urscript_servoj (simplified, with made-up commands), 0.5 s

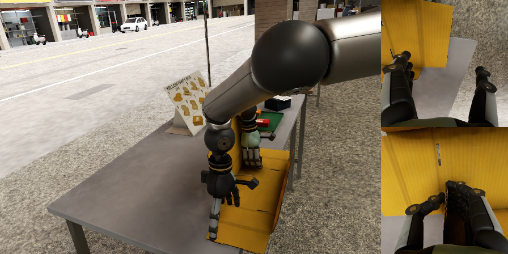R joints 78 13 -114 63 -66 8 51, 544 -117 26, -15 0 -99, -2 100 0, 0, tips 0 -5 139, 23 12 146, 0 9 145, -23 6 144. L joints 91 40 -121 91 -62 -2 54, 532 287 90, 0 5 -100, -6 100 5, 126, tips 0 76 145, 23 -74 147, 0 -74 147, -23 -74 147. Torso joints 839. Base. Camera 297 831 614, 45 -80 -39, -89 -45 -9
right: servoj([1.3609, 0.2247, -1.9884, 1.0932, -1.1572, 0.1373, 0.8942])
right: rq_move(255)
right: set_thumb([0.000, -0.005, 0.139])
right: set_index([0.023, 0.012, 0.146])
right: set_middle([0.000, 0.009, 0.145])
right: set_ring([-0.023, 0.006, 0.144])
left: servoj([1.5876, 0.6980, -2.1109, 1.5850, -1.0784, -0.0309, 0.9445])
left: rq_move(0)
left: set_thumb([0.000, 0.076, 0.145])
left: set_index([0.023, -0.074, 0.147])
left: set_middle([0.000, -0.074, 0.147])
left: set_ring([-0.023, -0.074, 0.147])
set_torso([0.839])
set_base([0.000, 0.000, 0.0000])

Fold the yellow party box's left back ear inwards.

right: servoj([1.3393, 0.1979, -2.0054, 1.0440, -1.1505, 0.1505, 0.8752])
right: set_thumb([0.000, 0.015, 0.128])
right: set_index([0.023, -0.005, 0.139])
right: set_middle([0.000, -0.006, 0.138])
right: set_ring([-0.023, -0.005, 0.139])
left: servoj([1.4847, 0.4848, -2.1888, 1.0370, -1.0128, 0.1587, 0.6843])
left: set_thumb([0.000, 0.075, 0.145])
left: set_middle([0.000, -0.074, 0.146])
left: set_ring([-0.023, -0.073, 0.147])
set_base([0.000, 0.000, 0.0002])
